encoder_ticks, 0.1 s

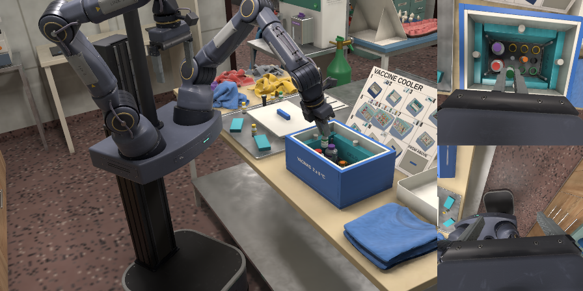R joints -52 -2 -24 85 -19 105 24, 332 -202 504, 0 0 -100, 0 -100 0, 110. L joints -7 48 5 80 -50 62 101, 582 195 188, 15 31 -94, 89 -46 -1, 15. Torso joints 581. Base. Camera 1124 -1028 883, -56 68 -48, 80 59 -10
1461,2029,1775,3019,1831,3242,2322,110,1964,2590,2109,2962,1475,2750,3196,15,581,0,0,2048

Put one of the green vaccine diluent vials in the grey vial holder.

1461,2029,1775,3020,1831,3242,2323,110,1971,2655,2097,2962,1442,2692,3244,0,582,0,0,2048
